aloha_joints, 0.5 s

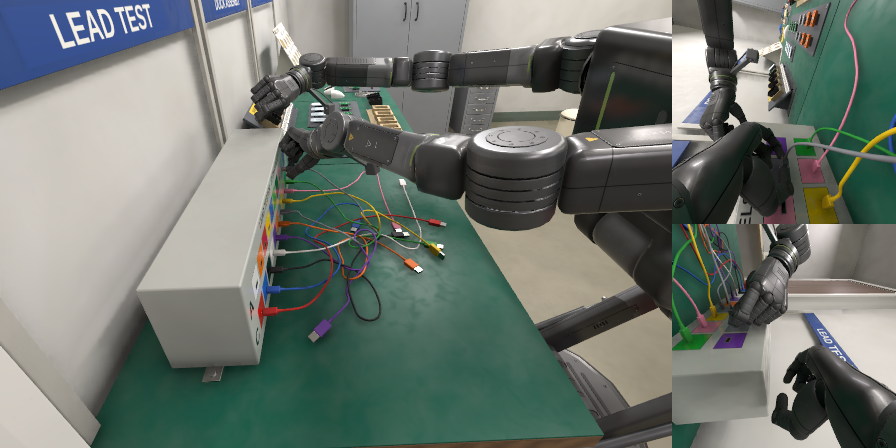R joints 84 41 -67 40 148 -58 -132, 736 -308 173, 80 29 -52, -9 92 37, 6, tips 17 31 106, 18 62 108, 6 43 74, -10 40 66, -21 39 59. L joints 89 -6 -93 53 62 -22 -22, 661 -211 87, 69 -13 -71, -3 98 -21, 3, tips 16 -36 106, 19 -62 108, 7 -45 63, -10 -43 56, -22 -42 51. Torso joints 221. Base. Camera 569 512 431, -2 -83 -56, -100 4 -2
[1.550, -0.102, -1.631, 0.931, 1.088, -0.376, -0.393, 0.03, 0.016, -0.036, 0.106, 0.019, -0.062, 0.108, 0.007, -0.045, 0.063, -0.010, -0.043, 0.056, -0.022, -0.042, 0.051, 1.458, 0.720, -1.168, 0.700, 2.591, -1.011, -2.309, 0.07, 0.017, 0.031, 0.106, 0.018, 0.062, 0.108, 0.006, 0.043, 0.074, -0.010, 0.040, 0.066, -0.021, 0.039, 0.059, 0.221, 0.000, 0.000, 0.000]

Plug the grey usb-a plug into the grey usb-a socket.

[1.515, -0.107, -1.584, 0.914, 0.964, -0.369, -0.368, 0.00, 0.022, -0.063, 0.086, 0.026, -0.030, 0.081, 0.007, -0.045, 0.063, -0.010, -0.043, 0.056, -0.022, -0.041, 0.051, 1.459, 0.714, -1.168, 0.688, 2.591, -1.016, -2.313, 0.06, 0.017, 0.031, 0.107, 0.018, 0.062, 0.108, 0.006, 0.043, 0.073, -0.010, 0.040, 0.066, -0.021, 0.039, 0.059, 0.221, 0.000, 0.000, 0.000]
